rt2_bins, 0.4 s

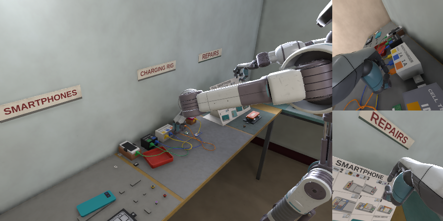R 719 -445 282, 26 0 -96, 95 -17 26, 4, tips 24 41 133, 27 76 136, 9 54 93. L 697 200 39, -3 11 -99, 25 -96 -12, 0, tips 24 -45 133, 27 -69 135, 9 -55 93. Base. Camera -235 1059 825, 70 -57 -44, -63 -78 0

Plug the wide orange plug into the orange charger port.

0 128 128 128 128 128 128 246 128 128 128 128 128 128 128 128 128 134 128 128 128 128 128 255 129 124 128 129 132 128 128 128 128 128 128 128
